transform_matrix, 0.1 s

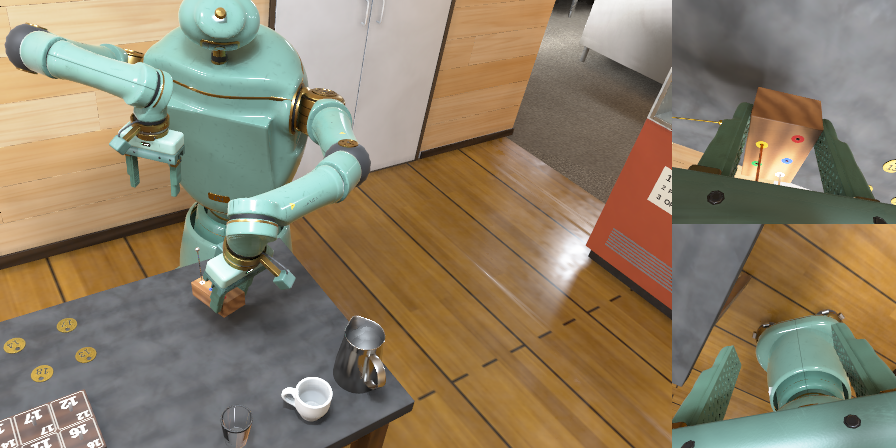R 489 -12 169, 0 0 -100, 0 -100 0, 74. L 673 210 102, -12 -21 -97, 87 -49 0, 49. Camera 1414 468 893, -79 -9 -61, -21 97 12
right matrix: 1.000 -0.004 -0.003 0.489 -0.004 -1.000 0.000 -0.012 -0.003 0.000 -1.000 0.169; gripper: 0.074
left matrix: 0.472 0.874 -0.116 0.673 0.848 -0.486 -0.211 0.210 -0.240 0.001 -0.971 0.102; gripper: 0.049

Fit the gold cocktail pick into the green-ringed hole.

right matrix: 0.999 -0.039 -0.004 0.497 -0.039 -0.999 0.000 0.023 -0.004 0.000 -1.000 0.158; gripper: 0.034
left matrix: 0.298 0.951 -0.085 0.678 0.916 -0.310 -0.253 0.217 -0.267 -0.002 -0.964 0.108; gripper: 0.040
